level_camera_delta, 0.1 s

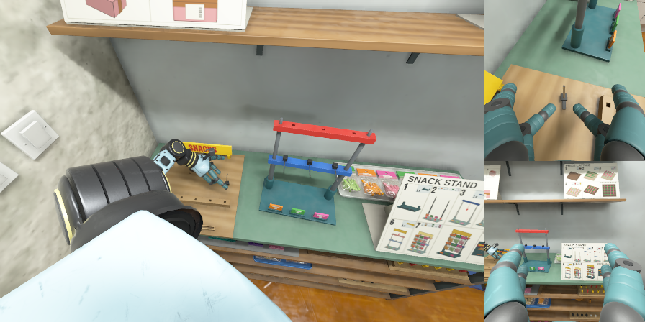R 461 277 -171, 11 5 99, 99 0 -11, 112, tips 19 -66 131, 19 66 131, -19 66 131, -19 -66 131. L -85 658 482, 69 72 10, 14 0 -99, 112, tips 18 75 127, 19 -75 127, -19 -21 132, -19 22 132. Base. Head 48 50. Camera 751, 0 77 64, 100 0 0

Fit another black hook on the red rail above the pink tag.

R500500500t500500499i500500499r500500500 L508506502497500518500t500500500i500500500m500499499r500501499 B500500500
